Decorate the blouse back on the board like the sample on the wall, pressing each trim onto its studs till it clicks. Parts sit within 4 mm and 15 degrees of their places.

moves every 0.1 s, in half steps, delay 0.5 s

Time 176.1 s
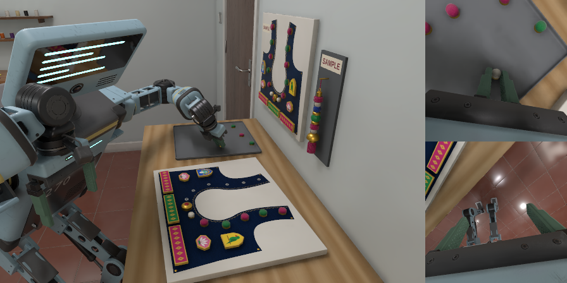C526 R426596374499600500463500407110e385567315 L507644537537585539572500431017e444595581

hold
hold
hold
L502498501497500501500
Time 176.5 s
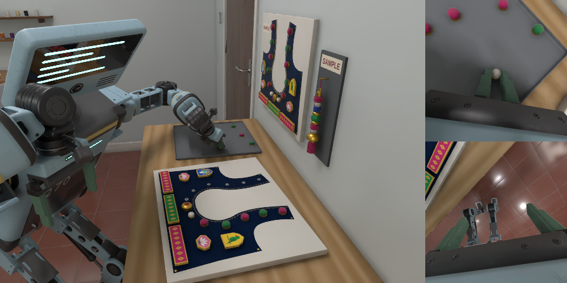C526 R426596374499600500463500407110e385567315 L507645537542579545573500431017e446597580

L500492500490500509500
L498484499482498518500
L496478498475498524500
L499478497470498525500
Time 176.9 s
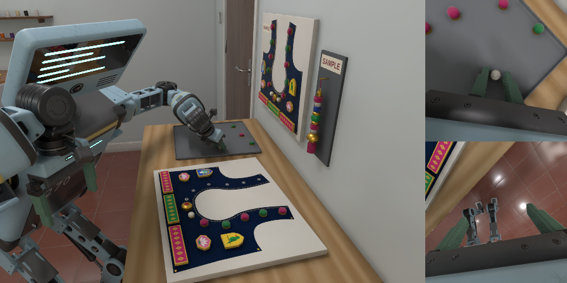C526 R426596374499600500463500407110e385567315 L507645537542579545573500431028e446597580

L498480499470498525500
L498482499472498525500
L499486497472498525500
L499492497470500525500
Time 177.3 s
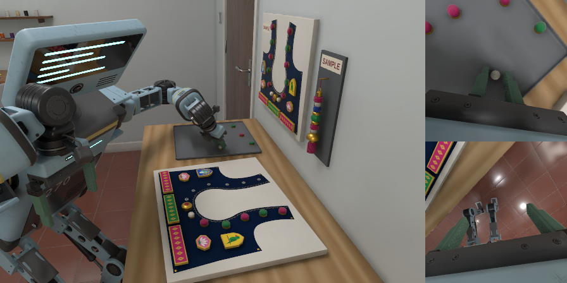C526 R426596374499600500463500407110e385567315 L507643537534586537573500432028e445595581

L500494500474500522500
L500496500480498518500
L501498498490498509500
hold
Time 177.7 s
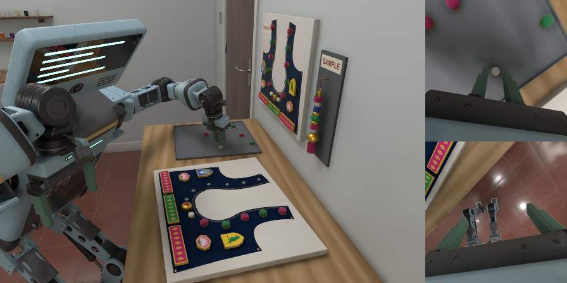C526 R426596374499600500463500407110e385567315 L506639537516597518574500433028e443593582

L500500500500500500500
hold
L499504502
L499518502
